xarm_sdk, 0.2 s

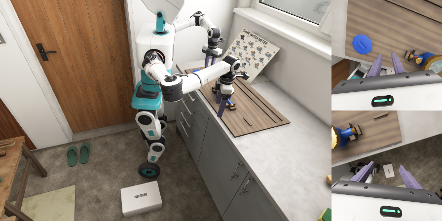R 409 -351 1059, 0 0 -100, -6 -100 0, 95. L 402 108 1021, 1 -1 -100, 74 -67 1, 34. Base. Camera 176 -1122 1719, -5 74 -67, 100 8 2
right.set_servo_cartesian([409.4, -350.6, 1058.6, -179.9, -0.3, -3.3])
right.set_gripper_position(631)
left.set_servo_cartesian([402.2, 108.1, 1021.2, 179.2, -0.3, 47.8])
left.set_gripper_position(229)
base.move(0.0, 0.0, 0.0)

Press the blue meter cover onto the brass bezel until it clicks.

right.set_servo_cartesian([409.4, -350.7, 1058.6, -180.0, -0.3, -3.3])
left.set_servo_cartesian([375.5, 164.4, 1006.2, 179.7, -0.2, 62.8])
left.set_gripper_position(189)
